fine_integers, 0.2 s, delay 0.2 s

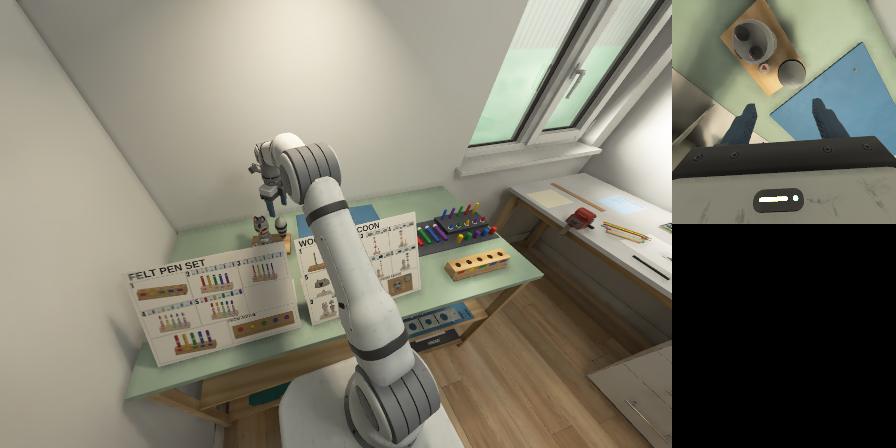R 719 128 210, 2 2 -100, 76 -65 0, 69. Base. Camera 3 125 755, 70 -23 -68, -31 -95 0
71950,12773,21032,-28443,-13017,-463,6928,0,0,0

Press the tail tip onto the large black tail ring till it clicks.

64063,11377,24288,-28434,-13018,-411,6928,7,-1,1
